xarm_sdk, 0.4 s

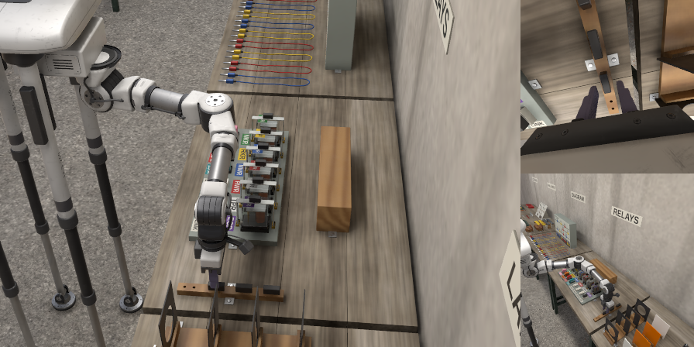R 621 -467 66, -1 1 -100, 1 -100 -1, 34. Base. Camera 854 -1577 1312, -8 77 -63, 100 10 -1
arm.set_servo_cartesian([621.3, -467.2, 66.4, -179.6, 0.4, 0.5])
arm.set_gripper_position(260)
base.move(0.0, 0.0, 0.0)

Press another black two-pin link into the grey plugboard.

arm.set_servo_cartesian([619.3, -463.6, 37.7, -179.6, 0.4, 0.5])
base.move(0.1, 0.0, 0.0)
